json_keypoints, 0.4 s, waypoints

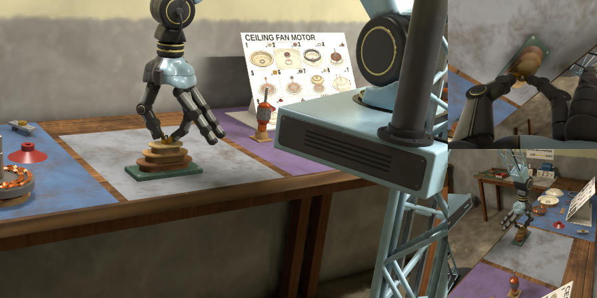R 519 159 100, -2 -1 -100, -93 -37 3, 20, tips 0 -24 176, 30 119 162, 0 20 178, -30 121 160. Camera -452 1152 540, 59 -74 -32, -75 -65 10
{"arm": {"points": [522.0, 159.9, 220.4, 537.8, 165.9, 99.9, 500.5, 151.2, 101.0], "thumb": [0.0, -23.9, 175.9], "index": [30.3, 119.3, 161.8], "middle": [0.0, 19.6, 177.6], "ring": [-30.3, 121.2, 159.9]}}

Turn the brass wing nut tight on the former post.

{"arm": {"points": [521.9, 160.3, 223.4, 536.8, 168.1, 102.9, 501.5, 149.1, 104.0], "thumb": [0.0, -24.0, 176.1], "index": [30.3, 120.3, 161.8], "middle": [0.0, 19.9, 177.7], "ring": [-30.3, 120.3, 161.0]}}
